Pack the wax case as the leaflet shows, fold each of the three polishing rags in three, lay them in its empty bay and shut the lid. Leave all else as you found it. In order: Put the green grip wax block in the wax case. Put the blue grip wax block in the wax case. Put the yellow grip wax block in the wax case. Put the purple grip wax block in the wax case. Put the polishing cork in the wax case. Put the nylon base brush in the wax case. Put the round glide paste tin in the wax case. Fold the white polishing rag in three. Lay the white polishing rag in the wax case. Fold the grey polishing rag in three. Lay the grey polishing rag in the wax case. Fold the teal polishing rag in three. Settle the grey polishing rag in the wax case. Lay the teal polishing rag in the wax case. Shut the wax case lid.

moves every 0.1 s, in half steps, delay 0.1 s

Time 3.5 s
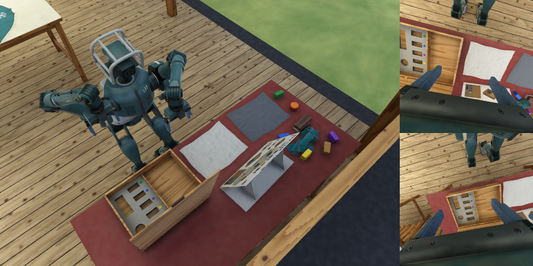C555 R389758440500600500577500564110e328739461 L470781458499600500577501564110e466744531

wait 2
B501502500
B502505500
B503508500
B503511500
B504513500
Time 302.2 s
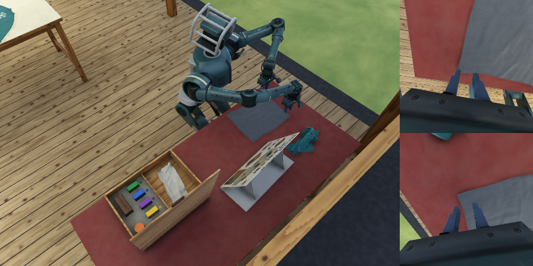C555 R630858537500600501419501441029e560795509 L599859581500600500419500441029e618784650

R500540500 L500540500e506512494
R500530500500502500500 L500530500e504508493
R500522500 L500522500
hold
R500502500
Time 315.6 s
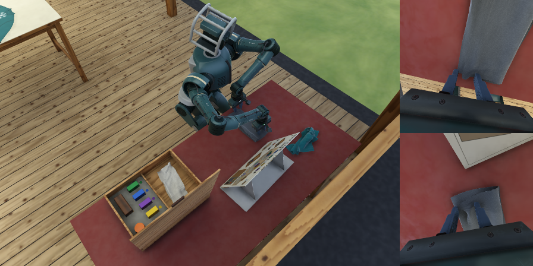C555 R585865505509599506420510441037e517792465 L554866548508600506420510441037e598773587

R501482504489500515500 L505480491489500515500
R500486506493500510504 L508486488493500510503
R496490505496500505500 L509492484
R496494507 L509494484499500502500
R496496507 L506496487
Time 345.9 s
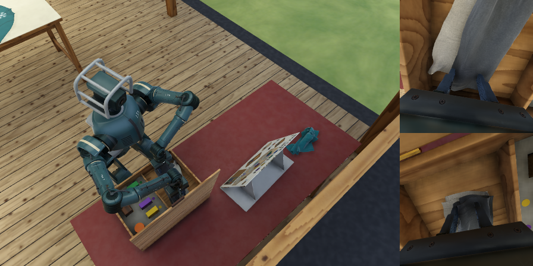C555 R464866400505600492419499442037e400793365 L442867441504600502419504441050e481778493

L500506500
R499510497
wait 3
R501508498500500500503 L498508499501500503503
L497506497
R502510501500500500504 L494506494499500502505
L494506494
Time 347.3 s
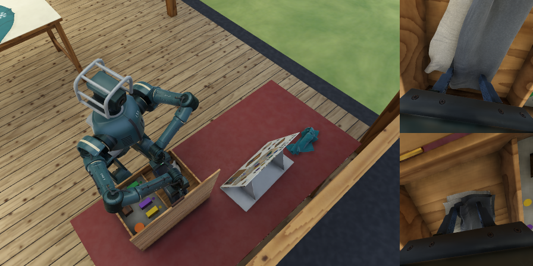C555 R465866400504600492419499442046e401793365 L440867440503600502419504441061e480779491

R503508503 L494506494
L494508494500500500503
R502510501 L493508496
R504510501503500499504 L493508496500502500503
R503508503 L493506496
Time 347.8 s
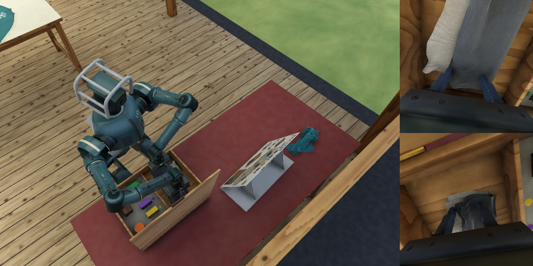C555 R466866400504600492419498442054e402793366 L438867439503600502420503441068e479779490

R501510503500500500503 L494508494503500499503
L494508494
R502508501 L493508496500500500504
R502508501503500499500 L493508496
R501508503 L495506496
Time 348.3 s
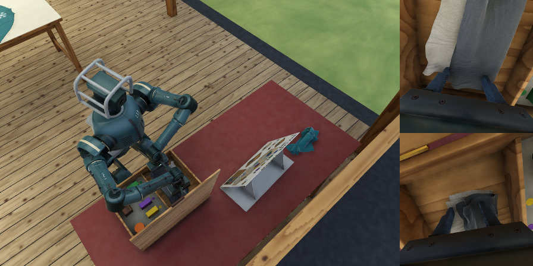C555 R466866401504600491419498442058e403793366 L437867437503600502419503441074e478779488

L497506497503500499500
R501510503503500499503
hold
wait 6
R500506500 L500504500
R500502500503500499497 L500502500
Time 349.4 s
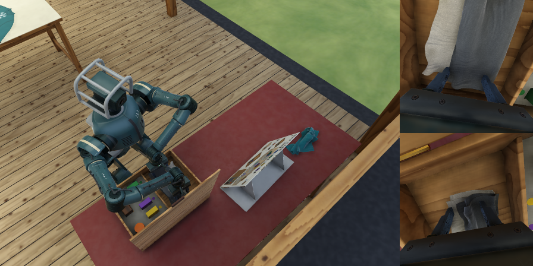C555 R466866401504600491419498442061e403793366 L436867437503600502419503441074e478780487

R503498503 L500500500
R506496506501500498495 L500496500
R512496510 L500492500
R513498511500500500495 L500490500500500500497
R513500512 L502490501
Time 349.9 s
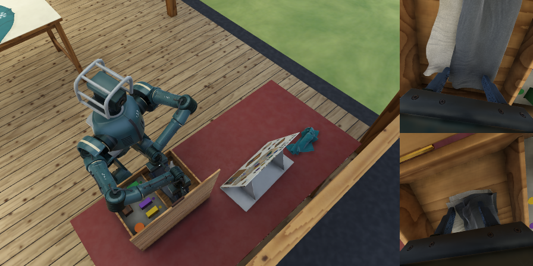C555 R467865402504600492419499442053e403793367 L436866437503600503419504441075e478779487

R513502511500500500494 L502492501
R515502513 L500492500
R515500511500500500495 L500492500
R515500511 L501490503
R513500512500500500494 L501492503499500502497
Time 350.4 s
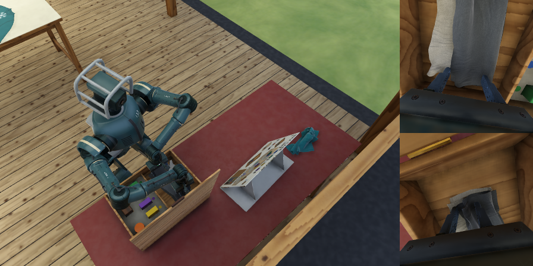C555 R471865405504600492419498442037e408794370 L436863437503600503419504441072e478778489

R513500512 L500492500
R513500511 L500492500
R510494507 L502490501
R505488506 L502490501498502499497
R501484504 L500492500
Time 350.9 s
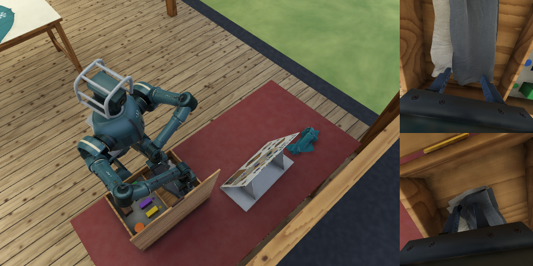C555 R474865408504600492419498442031e410794372 L436861437502600502419503441069e478777490

R499482502 L500492500499500502500
R502482501 L502492501
R502482501 L502490501499500502496
R501482503e497486501 L501490503
R501482503e497486501 L499492502
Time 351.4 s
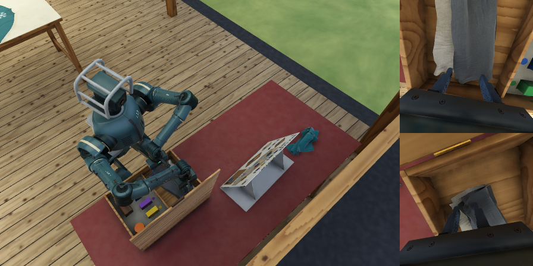C555 R475860408504600492419498442031e410792373 L437859437501600501419502441062e479776491

R501484503e497488501 L500492500
R502486501 L500494500
R500490500 L502496501
R499494502 L502498501
L500498500
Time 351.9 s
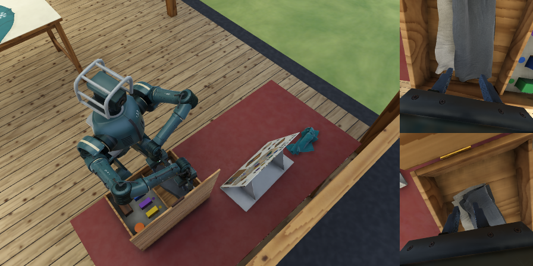C555 R475856409504600492419498442031e410789373 L437857438501600501419501441062e479775492

hold
hold
hold
R500492500502508501500 L499490502497500501496
R497480501504516499500 L499476504497500501492
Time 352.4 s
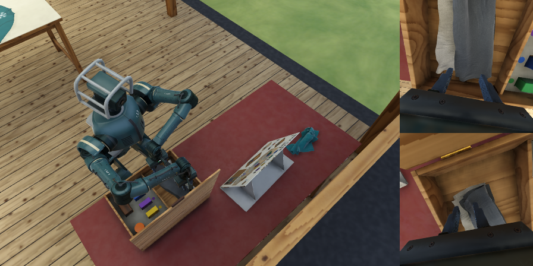C555 R475856409504600492419498442031e410789373 L437856438501600501419501441062e479775492

R496466501506526500500 L500462506500500500493
R494458500508534502500 L500452508500500500492
R496454501508540502500 L503448511
R495456503508540502497 L503452516
R496460501508538502500e492480500 L512466523
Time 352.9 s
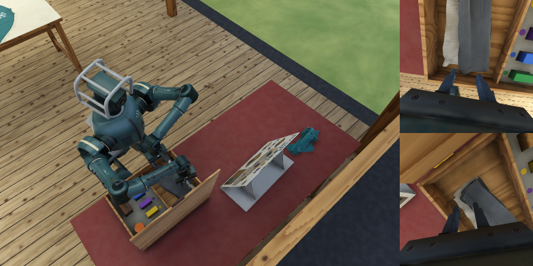C555 R474846409501600497406500467031e408786373 L437845440500600500419500441046e479770497

R494466500506538502500e492480500 L520478531500500500496
R494478498504538501500e492482500 L527488540
R496486499502538501500 L530492543
R496492499500538500500 L532494544
R494494498500540500500 L532494546500500500496
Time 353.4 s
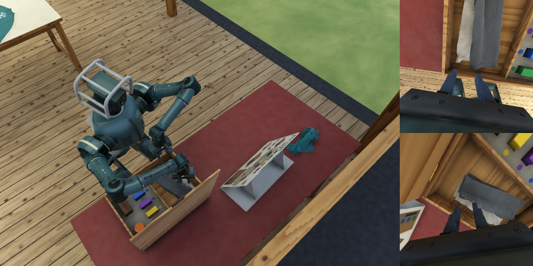C555 R472839409500600500400500505028e406781372 L444840450500600499419500441042e484768512

R494492498500540500500 L532494546
R495492496500540500500 L532494546
R495492496500538500500e494488500 L532494544502500501500
R495494496502538501500e495484503 L534494544502500501496
R496492499502538501500 L532494544
